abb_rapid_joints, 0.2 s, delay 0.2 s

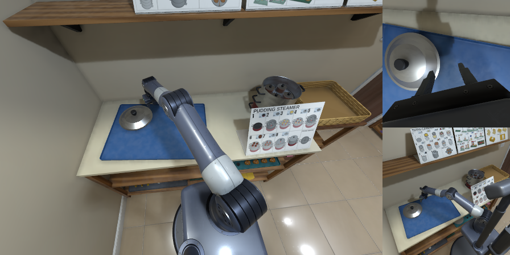R joints -27 79 26 -1 58 4, 719 328 900, 27 12 -95, 39 -92 0, 60. Torso joints 577. Base. Head -6 54. Camera 14 148 1592, 58 -6 -81, -10 -99 0
MoveAbsJ [-26.7,79.1,25.9,-1.1,57.6,4.2], vmax, fine, tool0;
g_MoveTo 60.2;
Set_torso [577.1];
Set_base [0.0,0.0,0.0];
Set_head [-5.8,54.4];

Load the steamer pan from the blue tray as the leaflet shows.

MoveAbsJ [-26.7,79.2,25.8,-1.1,57.8,4.2], vmax, fine, tool0;
Set_base [-0.8,100.3,-0.1];
Set_head [-5.7,54.4];
